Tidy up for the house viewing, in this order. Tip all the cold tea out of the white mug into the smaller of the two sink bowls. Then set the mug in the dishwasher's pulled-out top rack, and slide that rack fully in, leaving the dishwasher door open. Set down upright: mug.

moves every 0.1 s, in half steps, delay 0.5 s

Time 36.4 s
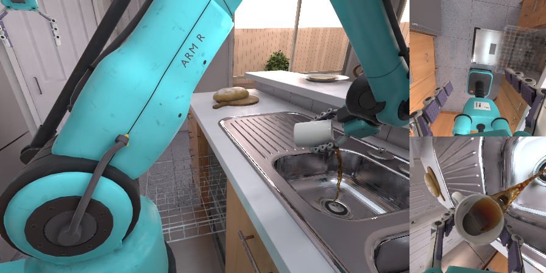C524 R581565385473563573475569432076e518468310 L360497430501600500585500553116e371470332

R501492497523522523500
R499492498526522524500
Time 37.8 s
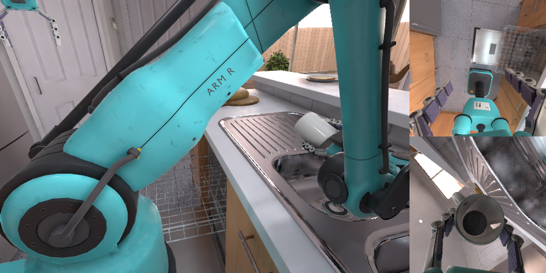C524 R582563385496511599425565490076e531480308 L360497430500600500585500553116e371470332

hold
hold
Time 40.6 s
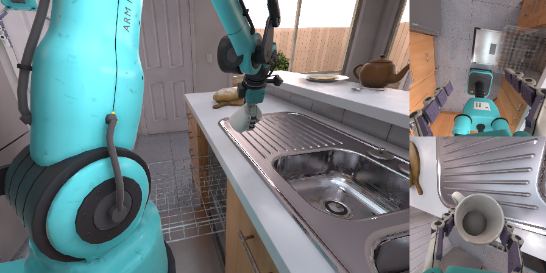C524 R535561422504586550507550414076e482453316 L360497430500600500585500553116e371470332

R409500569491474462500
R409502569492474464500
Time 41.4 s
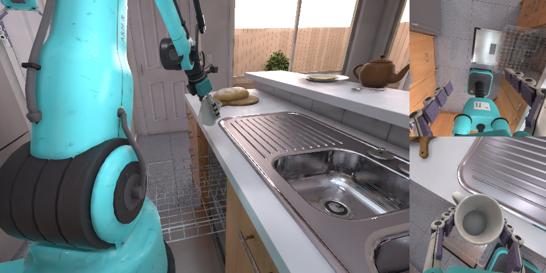C524 R503561448530586540551521417076e471457331 L360497430500600500585500553116e371470332

R402546574501470497500
R406556571500470500500
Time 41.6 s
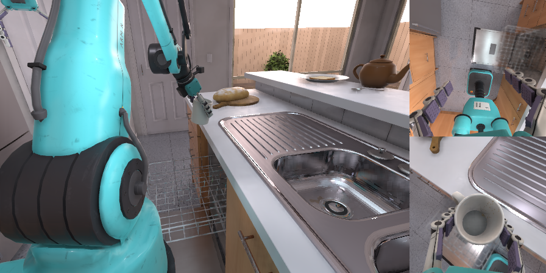C524 R494563454537583541560512421076e467460337 L360497430500600500585500553116e371470332

R411568568501470502500
R417578563501470502500
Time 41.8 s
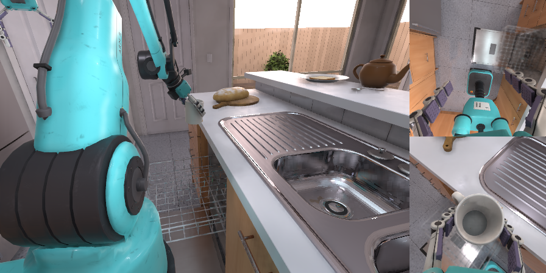C524 R486565461543579544567504426076e463464342 L360497430500600500585500553116e371470332

R426590555501470502500
R435598547501470502500
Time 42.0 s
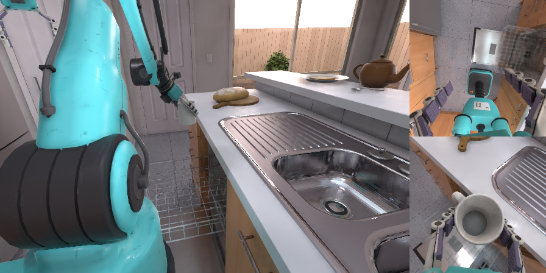C524 R478568468543576548574500432076e459468348 L359497430500600500585500553116e371470332

R447608539501470502500
R458616531499470503500
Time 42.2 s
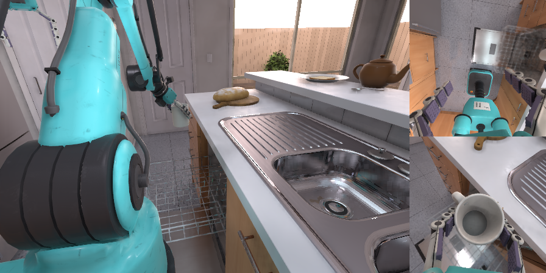C524 R469573475539576551580500439076e457473353 L359497430500600500585500553116e371470332

R470622520499472503500
R482624512498474501500
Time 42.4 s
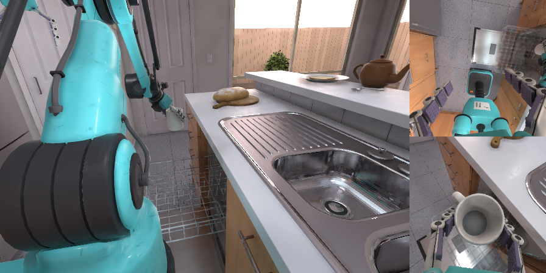C524 R461581481534576555585500447076e454479359 L359497430500600500585500553116e371470332

R490624507500480500500
R495620503500486500500
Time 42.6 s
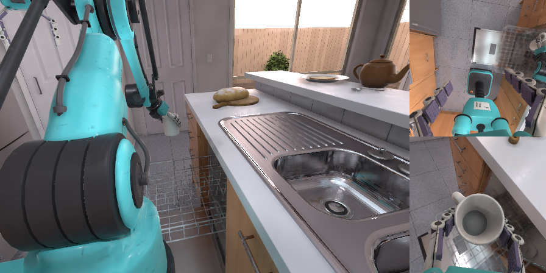C524 R455590486529576558589500455076e452486364 L359497430501600500585500553116e371470332

R497604499
R498582497
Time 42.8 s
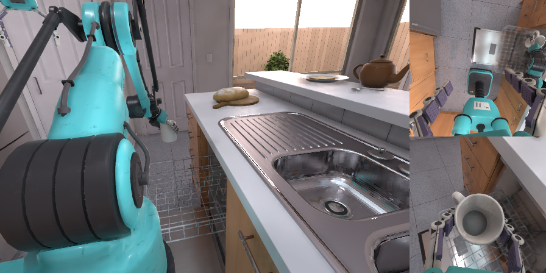C524 R450601489524576560593500464076e451494368 L359497430501600500585500553116e371470332

R498546497
hold
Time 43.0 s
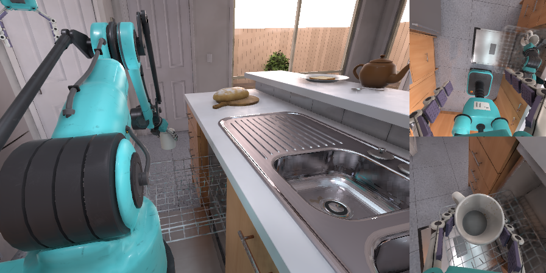C524 R448613491518576562596500472076e451502373 L359497430501600500585500553116e371470331

R501498497
hold
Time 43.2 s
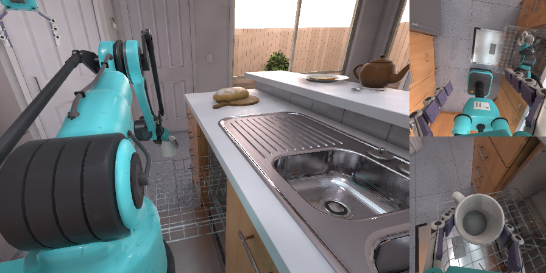C524 R448622492516576563597500476076e451511376 L359497430501600500585500553116e371470331

hold
hold
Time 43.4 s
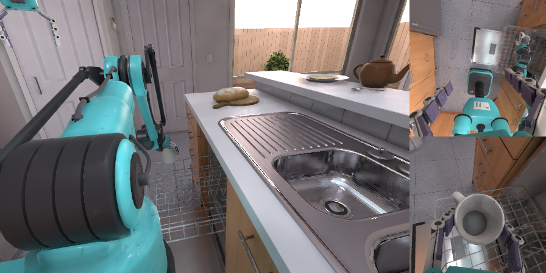C524 R448633492515576563597500478076e451518378 L359497430501600500585500553116e371470331

hold
hold
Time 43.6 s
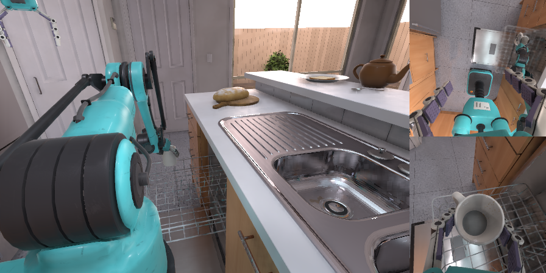C524 R447636492515576563597500478076e451521378 L359497430501600500585500553116e371470331

hold
hold
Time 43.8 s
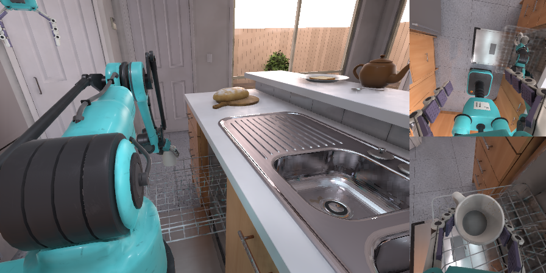C524 R448636492515576563597500478076e451521378 L359497430501600500585500553116e371470331

R502498499 L499500496
R502506499e501518502 L499510496e498522511
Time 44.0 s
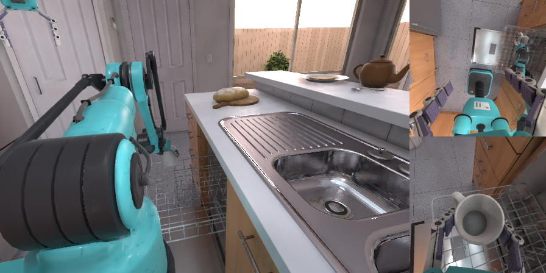C524 R448636492515576563597500478076e451521378 L359497430501600500585500553116e371470332

R501520497e501532502 L498524497e499538513
R499536498e500548500 L499538498e499552513
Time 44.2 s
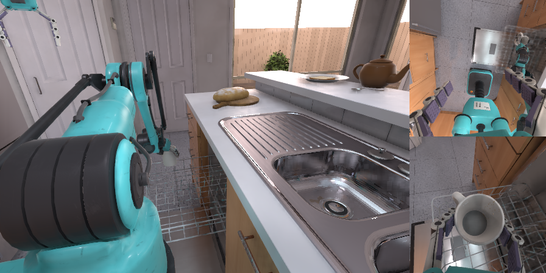C524 R448636492515576563597500478076e451521378 L359497430501600500585500553116e371470332

R499550498e499560503 L499552498e499550506
R499552498e499562503 L501554497e499550503
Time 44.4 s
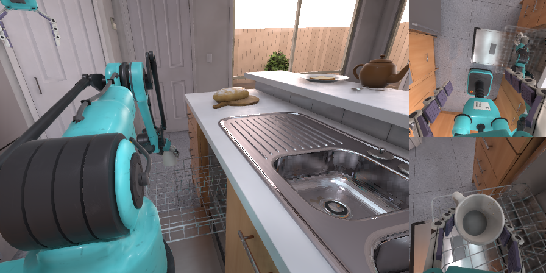C524 R448636492515576563597500478076e451521378 L359497430501600500585500553116e371470332

R501546497e501558502 L499550496e501552504
R501542497e501554502 L499544496e500556510
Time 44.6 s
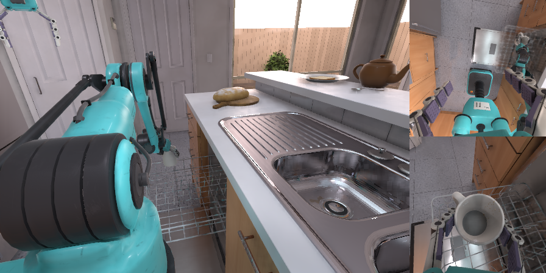C524 R448637492515576563597500478076e451521378 L359498430501600500585500553116e371470331

R499542498e501554502 L499544496e500556510
R499540498e500552500 L499542496e499558513
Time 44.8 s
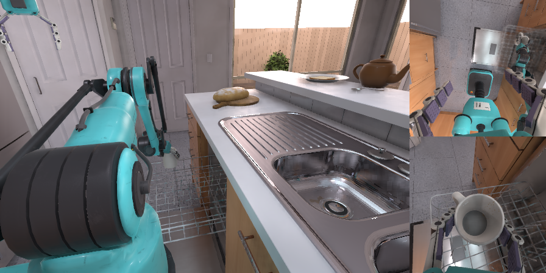C524 R448640492514576563597500478076e451525378 L359501430501600500585500553116e371473331

R499542498e500554500 L501546497e500556510
R501540497e500552500 L501542497e499558513
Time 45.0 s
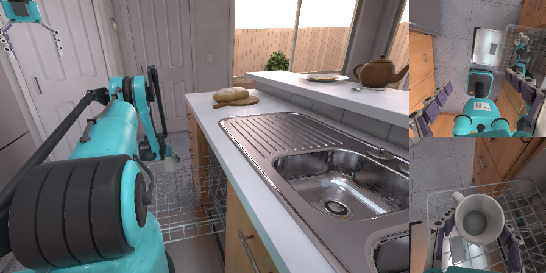C524 R448646492515576563597500478076e451530378 L359507430501600500585500553116e371477330

R501540497e500552500 L501542497e501558512
R501540497e500552500 L499542496e500558510
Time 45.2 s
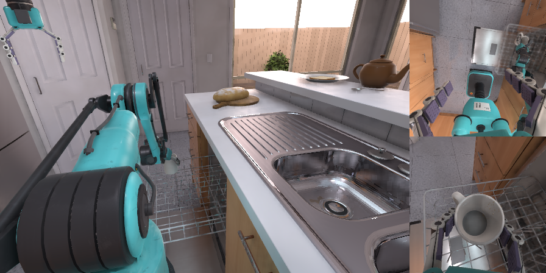C524 R448650492515576563597500478076e451534379 L359511430501600500585500553116e371481330

R499542498e500554500 L499546496e500558510
R499544498e500556500 L499546496e500558510
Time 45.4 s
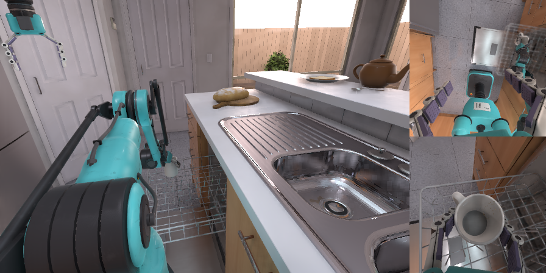C524 R448654492514576563597500478076e451539379 L359516430501600500585500553116e371485330

R499540498e500552500 L501542497e499562513
R499530498e502544499 L501532497e499568523
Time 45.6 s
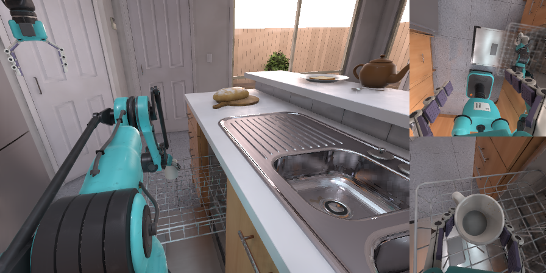C524 R448659492515576563597500478076e451543379 L359520430501600500585500553116e371489330

R499516498 L501518497e497552521
Le498530516
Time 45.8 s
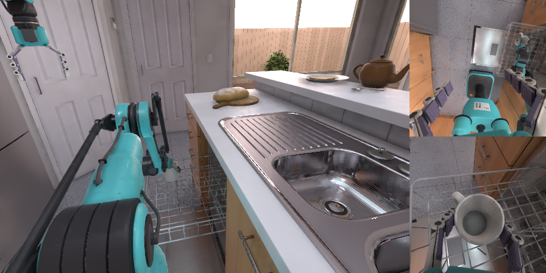C524 R448663492515576563597500478076e451547378 L359524430501600500585500553116e371494330

hold
L499500498
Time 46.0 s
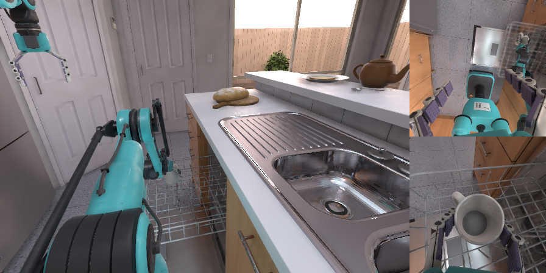C524 R448667492515576563597500478076e451552379 L359529430501600500585500553116e371498330

hold
hold
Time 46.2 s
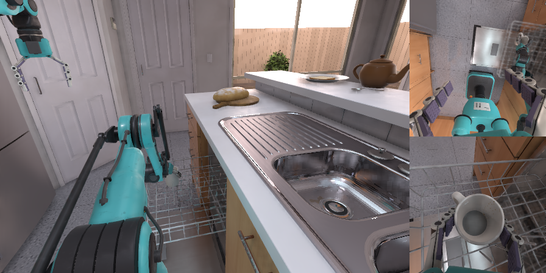C524 R448671492515576563597500478076e451556378 L359532430501600500585500553116e371503331

hold
hold
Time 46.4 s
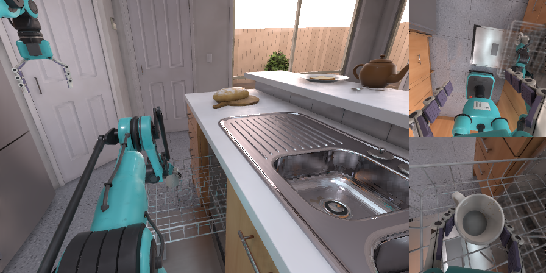C524 R448671492515576563597500478076e451556378 L359533430501600500585500553116e371506332

R501502497500500500528
hold
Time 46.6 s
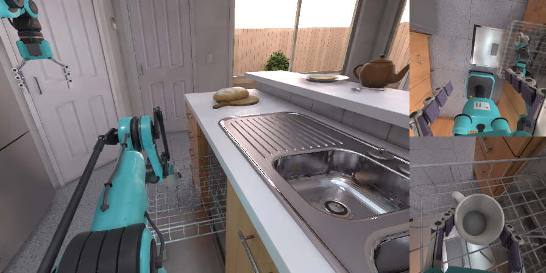C524 R448671492515576563597500478076e451556378 L359533430501600500585500553116e371506332

hold
R500500500
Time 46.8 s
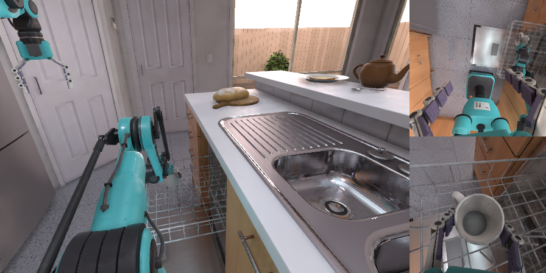C524 R448671492515576563597500478076e451556378 L359533430501600500585500553116e371506332

hold
hold
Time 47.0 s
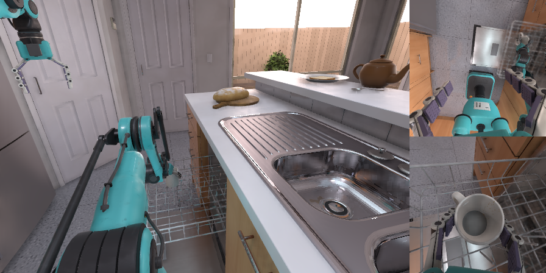C524 R448671492515576563597500478076e451556378 L359533430501600500585500553116e371506332

hold
R501486497
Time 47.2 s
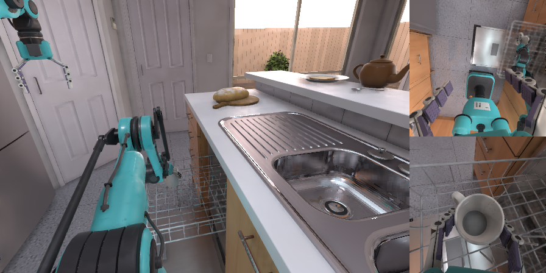C524 R448672492514576563597500478079e451556378 L359533430501600500585500553116e371506332

R498470494
R497442488
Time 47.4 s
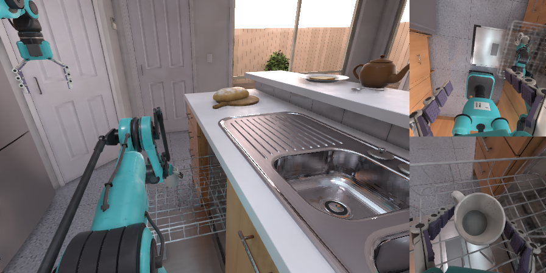C524 R448672492514576563597500478104e451557378 L359533430501600500585500553116e371506332

R492416481
R480404467500506500500
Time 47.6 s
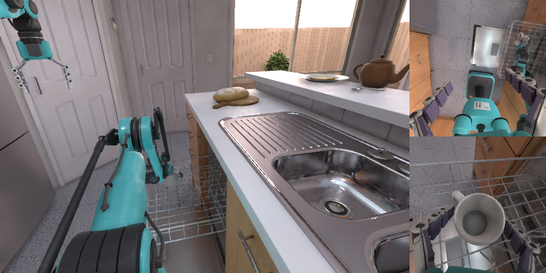C524 R448672492515576563597500478104e451557378 L359533430501600500585500553116e371506332

R466404453502516499460
R447420437503526498460
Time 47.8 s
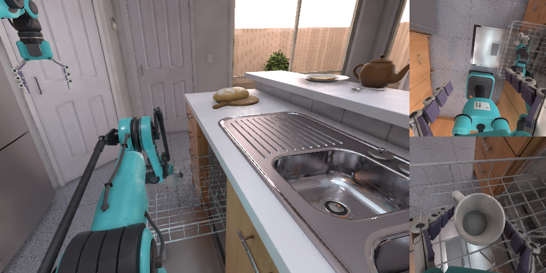C524 R448672492515576563597500478104e451556378 L359533430501600500585500553116e371506332

R434440424503534498460
R423462415503538498460
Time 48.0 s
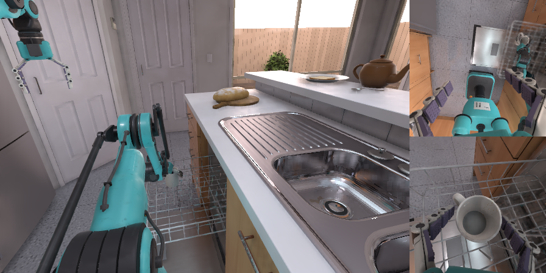C524 R448668491514576563597500478104e451552377 L359533430501600500585500553116e371506332

R417476414505540497460
R415490410505540497460
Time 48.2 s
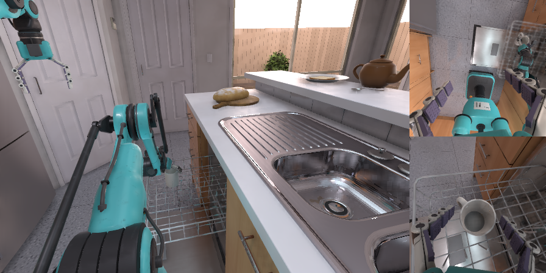C524 R446659489515576563597500477104e450544375 L359533430501600500585500553116e371506332

R417498409505542497460
R418508408503542498472
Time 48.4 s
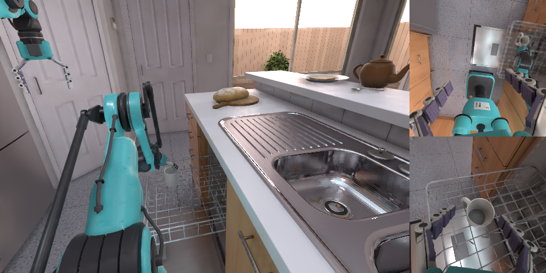C524 R442652484520576562595500470092e447537371 L359533430500600500585500553116e371506332

R422518406502542496500
R433536405502540496500
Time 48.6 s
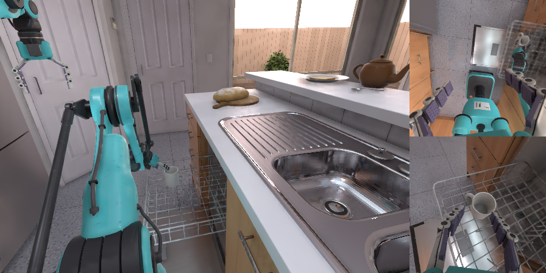C524 R435648476527575560591500459064e441533368 L359533430501600500585500553116e371506332

R447556408502540496500
R468574425503538498500
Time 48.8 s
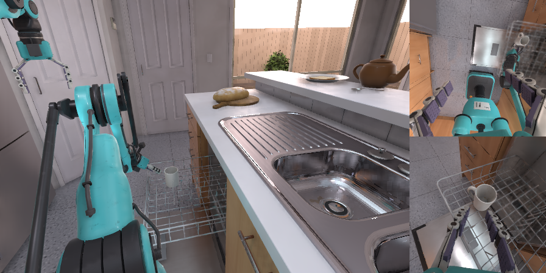C524 R428647468535574557586500448028e434532365 L359533430501600500585500553116e371506332

R490586446502532499500
R505582468500522500500
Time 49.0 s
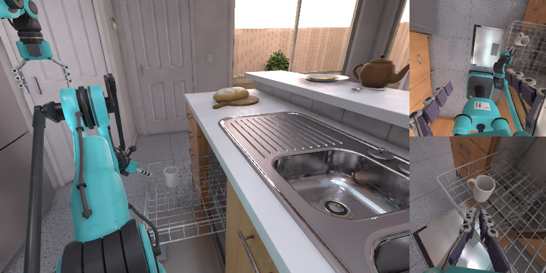C524 R420647460542573554578500438001e428533362 L359533430501600500585500553116e371506332

R510566483
R508540494
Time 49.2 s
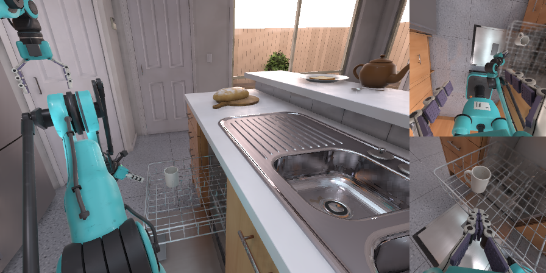C524 R414650452549572549570500429000e422536360 L359533430501600500585500553116e371506332

R506518498
hold
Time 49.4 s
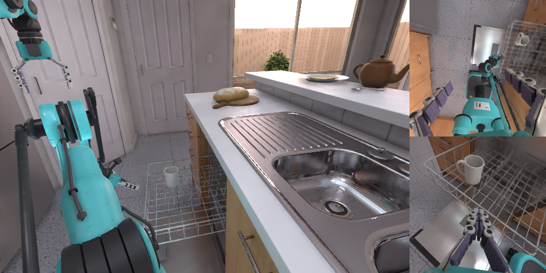C524 R410656444555571543561500421000e416542359 L359533430501600500585500553116e371506332

hold
hold
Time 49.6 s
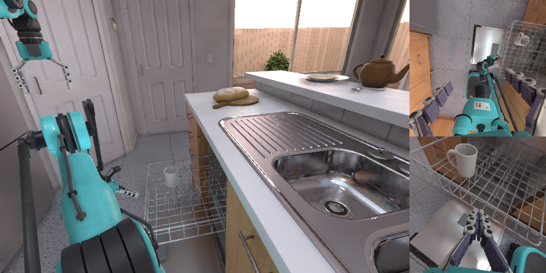C524 R410664441559571539555501416000e414549361 L359533430501600500585500553116e371506332

hold
hold
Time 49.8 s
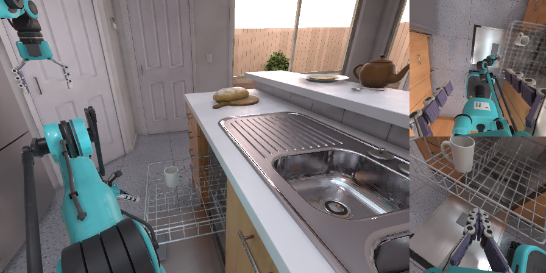C524 R411669440559571538554501416000e414553361 L359533430501600500585500553116e371506332

hold
hold
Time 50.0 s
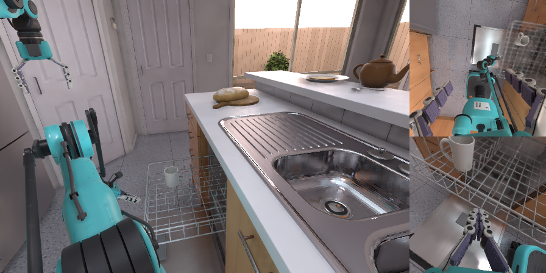C524 R411670440559571538553500416000e414553362 L359533430501600500585499553116e371506332

R518498502
R536498507
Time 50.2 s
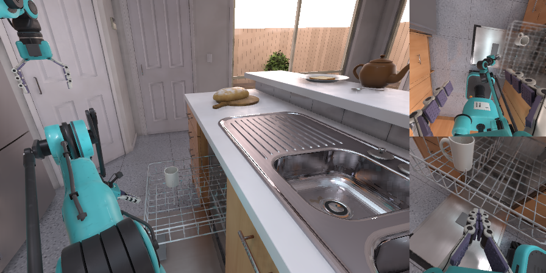C524 R411670440559571538553500416000e414553362 L359533430501600500585499553116e371506332

R550498510
R556498511
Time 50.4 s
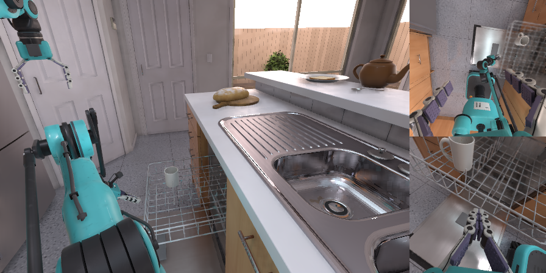C524 R411670440559571538553500416000e414553362 L359533430501600500585500553116e371506332

R567496513
R583496516
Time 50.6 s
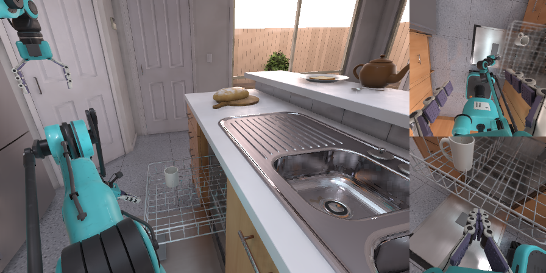C524 R411670440559571538553500416000e414553362 L359533430501600500585500553116e371506332

R601496521
R615496523
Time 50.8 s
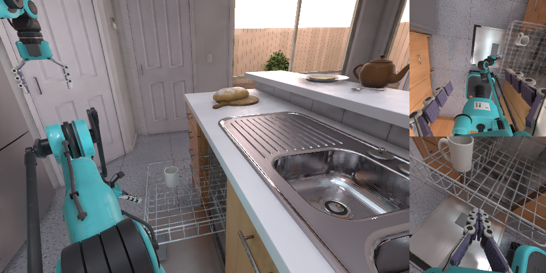C524 R414670441559571538554500416000e415553362 L359533430501600500585499553116e371506332

R623496525
R625496524
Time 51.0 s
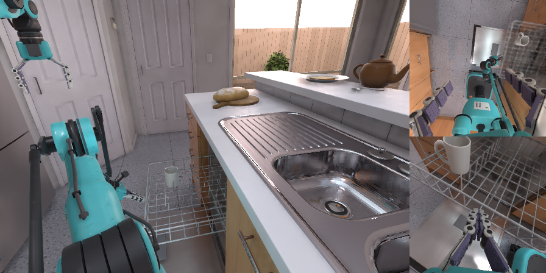C524 R418670442559571538554500416000e417552364 L359533430501600500585499553116e371506332

R625496524
R625496524
